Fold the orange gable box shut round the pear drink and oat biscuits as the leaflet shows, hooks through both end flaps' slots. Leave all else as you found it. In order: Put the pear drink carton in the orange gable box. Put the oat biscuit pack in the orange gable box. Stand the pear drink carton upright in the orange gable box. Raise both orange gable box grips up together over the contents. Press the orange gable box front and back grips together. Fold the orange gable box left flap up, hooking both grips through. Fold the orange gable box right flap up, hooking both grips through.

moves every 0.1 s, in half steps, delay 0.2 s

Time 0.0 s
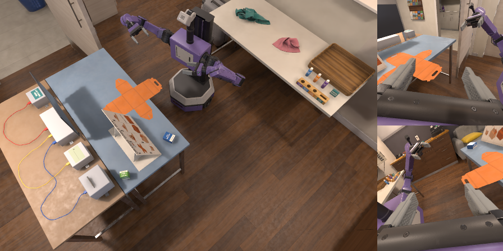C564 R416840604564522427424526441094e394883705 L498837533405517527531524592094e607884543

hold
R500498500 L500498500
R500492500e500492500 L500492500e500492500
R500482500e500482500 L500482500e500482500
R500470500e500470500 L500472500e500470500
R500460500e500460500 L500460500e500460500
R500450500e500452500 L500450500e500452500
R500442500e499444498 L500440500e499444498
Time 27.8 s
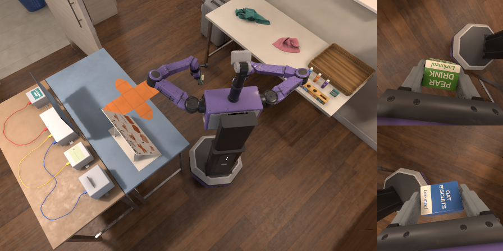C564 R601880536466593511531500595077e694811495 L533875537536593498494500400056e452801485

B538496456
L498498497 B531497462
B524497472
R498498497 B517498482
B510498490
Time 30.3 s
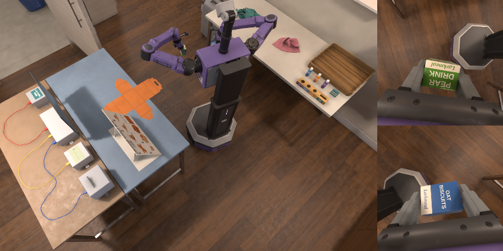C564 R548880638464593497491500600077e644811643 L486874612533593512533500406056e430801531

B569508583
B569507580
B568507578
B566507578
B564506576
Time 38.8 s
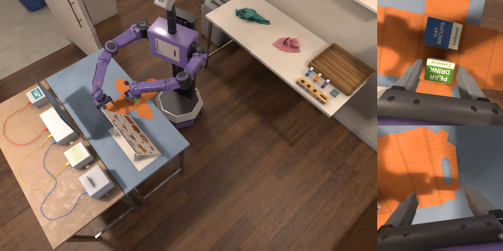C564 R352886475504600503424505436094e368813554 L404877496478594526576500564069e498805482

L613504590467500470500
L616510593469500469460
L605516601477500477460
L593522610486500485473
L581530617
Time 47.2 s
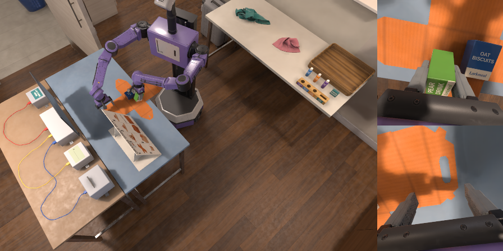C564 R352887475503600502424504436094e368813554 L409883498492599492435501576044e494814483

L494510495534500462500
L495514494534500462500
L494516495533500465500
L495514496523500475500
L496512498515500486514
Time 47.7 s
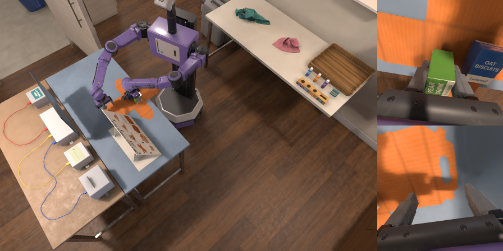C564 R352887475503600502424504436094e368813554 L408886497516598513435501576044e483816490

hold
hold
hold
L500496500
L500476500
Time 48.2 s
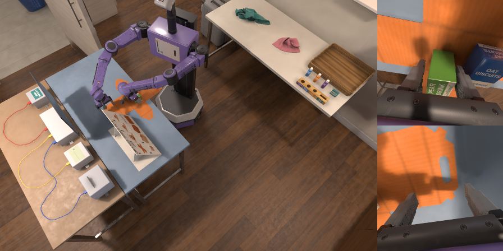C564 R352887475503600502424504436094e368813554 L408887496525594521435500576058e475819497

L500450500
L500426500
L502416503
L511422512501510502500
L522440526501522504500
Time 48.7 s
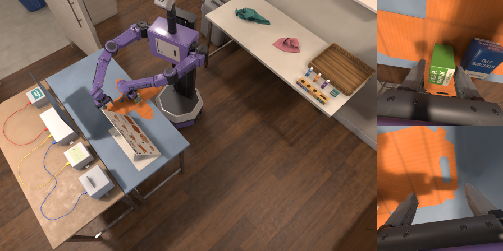C564 R352887475503600502424504436094e368813554 L408880496525595521435500576058e476815496

L533462537500534507500
L542484546500542510500
L545496549500546510500
L544504552501548512500
L546506553503548510500
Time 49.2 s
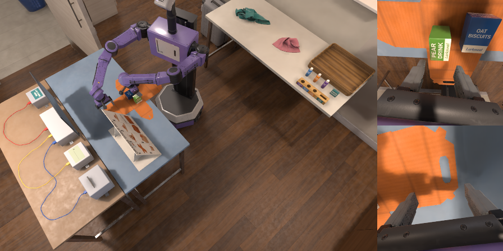C564 R352887475503600502424504436094e368813554 L413871502524596517450498586058e482807492

L546506553503548510463
L546506553501548512500
L546506553501548512500
L546508553500550510500
L544508552500548510500
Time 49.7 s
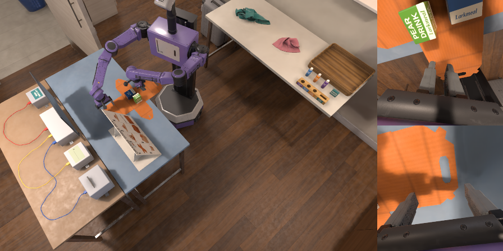C564 R352887475503600502424504436094e368813554 L422872512521597510481494598021e490806486

L543508553502548509500
L543506553503548510500
L543506553503550510500
L546508553501548512500
L543510553501548512500
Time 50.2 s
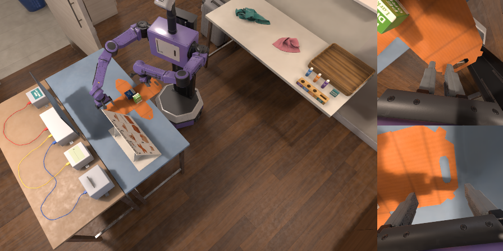C564 R352887475504600502424504436094e368813554 L430873522516599504514494599021e495805483

L543514553501548512500
L540520553501548512500
L536528551501548512500
L531538544500548510500
L526548541500548510500
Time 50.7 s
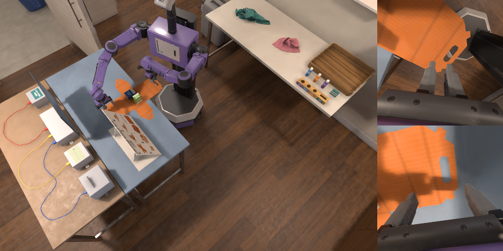C564 R352887475503600502424504436094e368813554 L439877533508600500549496587021e499805481

L521556534500548510500
L516556531503546510500
L511542522502534509500
hold
hold
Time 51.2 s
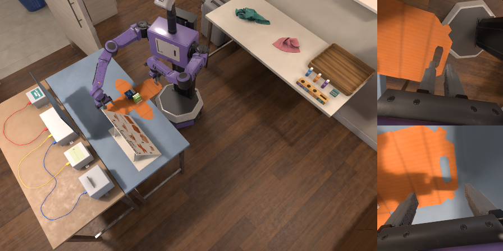C564 R352887475503600502424504436094e368813554 L443887540501600500573500568021e498809481

hold
hold
hold
R500506497 L502518499
R502512496 L503534500
R504516495503498500500 L503544500
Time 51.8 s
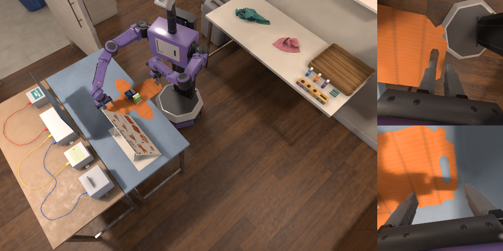C564 R352887475503600502424504436094e368813554 L444888540500600500576501565021e498809481

R504520495 L500540500500500500496
R502530496 L500534500
R502538499 L500528500
R502532499 L500518500
hold
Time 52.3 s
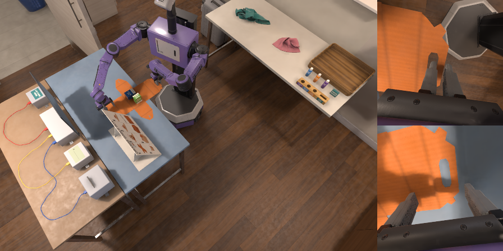C564 R352892474503600504424505435094e371817551 L444896540500600500576500565017e497813482

hold
hold
hold
hold
hold
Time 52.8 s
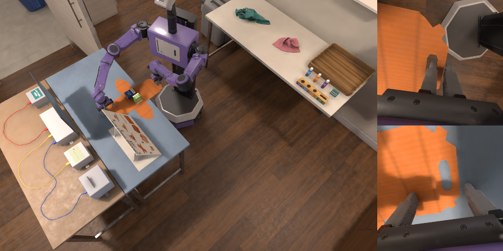C564 R352893474503600503424504435093e371817551 L444897541500600500576500565017e497814482

L498500497
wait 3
R502504503 L495502494502500499500
R505502506 L492502493
R507502510 L491496492
R512502513 L494486495
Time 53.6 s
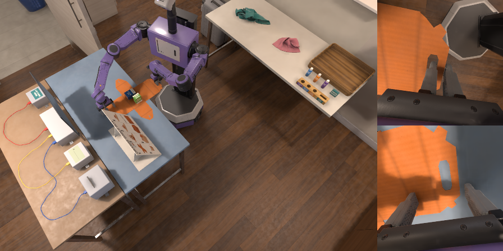C564 R353893474502600503424504435094e370817552 L444897540500600500576500565017e497814481

R515502514 L496478495
R514500512 L498476497
R510498510 L496480495
R509494506 L494484495
R509488506
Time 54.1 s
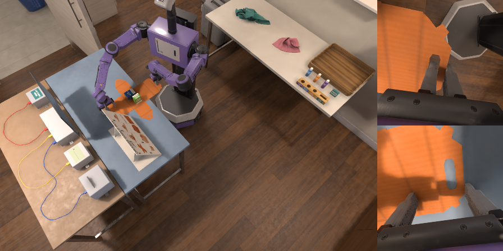C564 R354893475502600503424503435094e368816553 L443894539501600501576499565018e497813481

R508484504 L495496496
R502490499 L497508500
R495500494 L500520500
R493510490 L501526502
R492516493 L500524500
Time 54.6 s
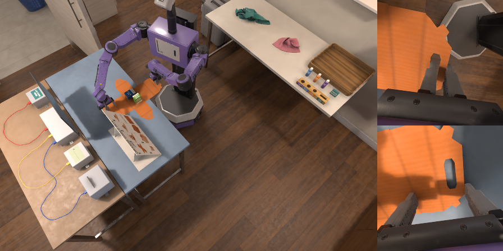C564 R354891476502600503424504435094e368815553 L443893539501600501576499565018e498812481

R500514500 L500510500
R508508507 L497494500e503502498
R510502510 L496478498e503496500
R510502510 L495466496
R509498508 L494460495
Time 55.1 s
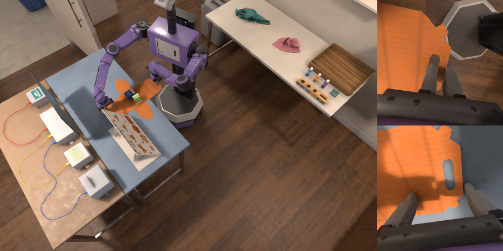C564 R353893475503600503424504435094e369816553 L443895539500600500576500565017e497813481

R510490507 L492454493
R510470507504500495500 L488450491505500506500
R510454507506500491500 L487448490510500510500
R510458507 L490460490508500511497
R508474504505500494500
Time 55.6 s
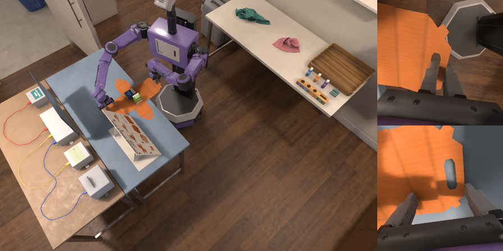C564 R354892476503600503424504435094e368815554 L442888539500600501576499565018e499810481

hold
L497496500
hold
hold
hold
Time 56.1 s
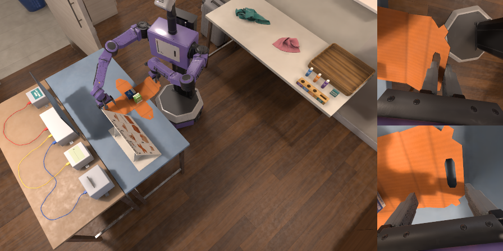C564 R355886477506600505424508435094e368813554 L441883538496600505576500565015e503809479

hold
R507464510498492484500 L491476494510502513500
R512428519495488471500 L483450488519502525500
R521398527489490458500 L471424479526502538500
R530386533485496454500 L464410469530502543500
R543384540479502453500 L453404461529502545503
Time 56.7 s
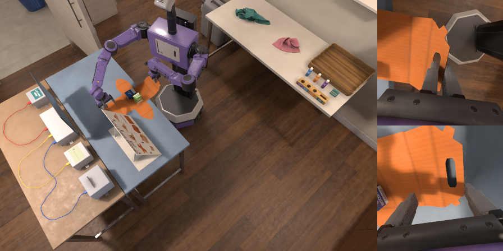C564 R356881478515599504428514432094e365810557 L439879537489599511576502565015e511810477

R552390549478506454500 L444402452530504543500
R561402557475510457500 L437406447530504540500
R564416557471512462460 L434416442531504534500
R550438543469512479460 L436436446525502523500
R533460520472514496460 L441456449517500512482
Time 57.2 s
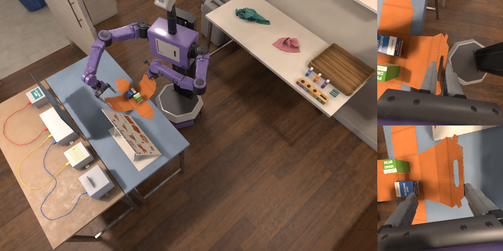C564 R364861485540591491432523431094e355806573 L431863530465589529576509564018e524814475

R520478510474514509460 L450472457
R515490506481514515467 L459480463
R512494506487510512500 L472488476
hold
hold
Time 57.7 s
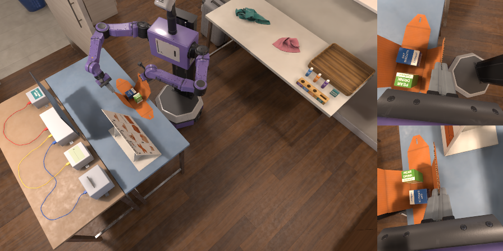C564 R371853490542586471426513434001e349806590 L420854521458582539576508565000e523816475

L498500497
hold
hold
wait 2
R510508510502500499500 L488500487506502495500
R522512519502500496500 L473500475512502489500
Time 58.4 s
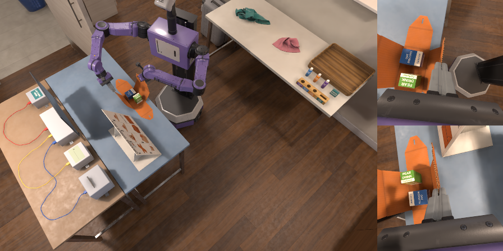C564 R372853491538586467424509435001e349806593 L418853520458582538575508565000e521816475

R534514532 L458502461517502482500
R543516537502500496500 L447506453520502480500
R546516541508500491500 L441510449
R546514541515500484500 L443512451508500494500
R543516537522498473500 L448516454498500504500
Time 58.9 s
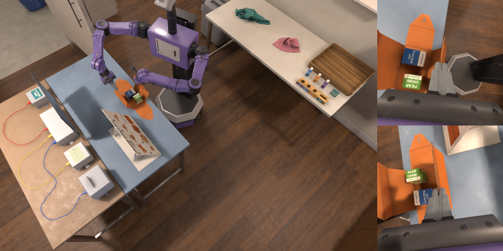C564 R377854496539586468424511436001e348807597 L411853513468582547576494564000e511815476

R540520533529498468500 L453518461493500510500
R532518526529498465500 L462518466491500512500
R528508524529500468540 L471516475493500510500
R537488535520500477540
R547468545512500489540
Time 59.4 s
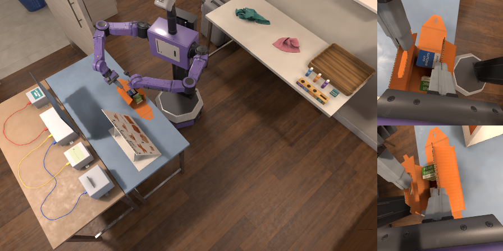C564 R384857502554582480428532439001e348808597 L402856506465582545577497564000e506816478

R541472541495498506535 L496502498
R529490528481498522500
R515510514471498532500
R506518505467500535500
R502522503466500538500
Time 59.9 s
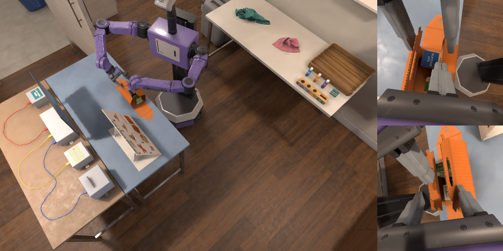C564 R391854508552583479427530438066e347808602 L401856505464582544577500564000e505816478

R502520503466500538500 L500500500
R504514502475500529500 L501500502
R503510500 L501500502501500502520
R500508500 L502500503
R499508498 L506496501
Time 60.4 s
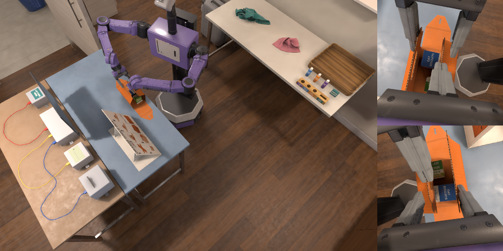C564 R392858509533587463424502435066e347809608 L401856505464582544577500564000e505816478

R500512500 L521468484
R501516502 L535442461500500500500
R501518502 L551442431495500496500
R500520500500500500460 L561464411487500490500
R500518500500500500490 L564502396482500483500
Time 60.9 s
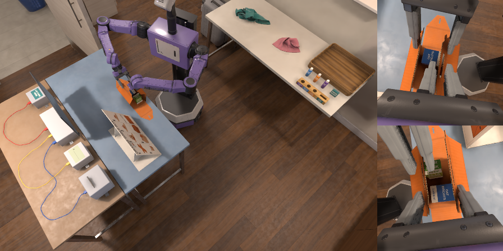C564 R392860509532587462424500435066e347809609 L405850500464583543577500564020e509813477

R500516500500500500490 L564534389477500480500
R500514500500500500490 L564558389475500477500
R500512500500500500490 L567572394473500475492
R500512500500500500490 L571578401473500475500
R500516500500500500490 L574582406473500475500
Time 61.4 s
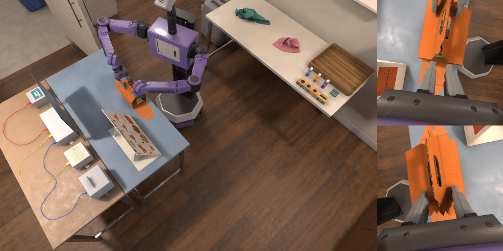C564 R392863509532587462424500435041e347810609 L417856479475592530577500564018e514808476

R500520500500500500463 L575586410472500476500
R500524500 L576588412472500476500
R500528500502500499500 L575588413472500476500
R499532498503500498511 L572592416475500477500
R498534497 L557602426477500480500
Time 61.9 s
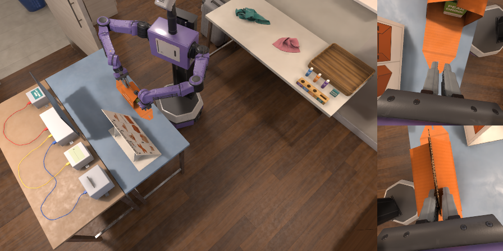C564 R392864509531587461424498435014e347810609 L431870463488598514576500564012e517808476

R496528495503500498477 L542610443481500482500
L527598467486500488500
R503506500500500500489 L516576485
R503504500 L506548495
hold
